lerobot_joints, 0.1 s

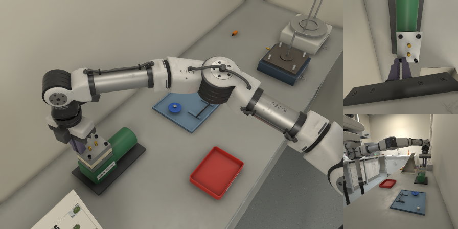R joints 5 102 -98 53 104 -91 129, 861 246 145, -1 -1 -100, -99 -16 1, 8. Torso joints 606. Base. Camera 379 533 866, 36 -55 -75, -82 -57 3
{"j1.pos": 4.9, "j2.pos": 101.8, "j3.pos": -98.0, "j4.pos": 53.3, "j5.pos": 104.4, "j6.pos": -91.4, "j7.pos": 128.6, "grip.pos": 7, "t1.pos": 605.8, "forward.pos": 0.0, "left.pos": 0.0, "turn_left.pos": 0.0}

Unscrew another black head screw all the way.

{"j1.pos": 4.9, "j2.pos": 100.8, "j3.pos": -96.4, "j4.pos": 53.3, "j5.pos": 102.4, "j6.pos": -92.2, "j7.pos": 96.9, "grip.pos": 0, "t1.pos": 607.6, "forward.pos": 0.1, "left.pos": 0.0, "turn_left.pos": 0.0}
